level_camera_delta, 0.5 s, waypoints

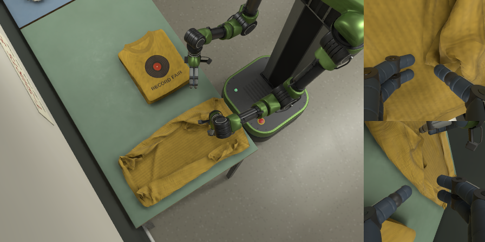R 35 1764 731, -2 57 -82, -1 -82 -57, 34, tips 0 -26 145, 12 25 146, -12 25 146. L 121 1869 545, -14 99 -1, -8 0 100, 26, tips 0 22 145, 12 -21 146, -12 -21 147. Base. Camera 2715, -1 96 29, 100 1 0

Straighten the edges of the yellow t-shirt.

R500500500500500500501t500500500i500500500m500499500 L499524506500500499500t500501500i500499500m500500500 B500500500
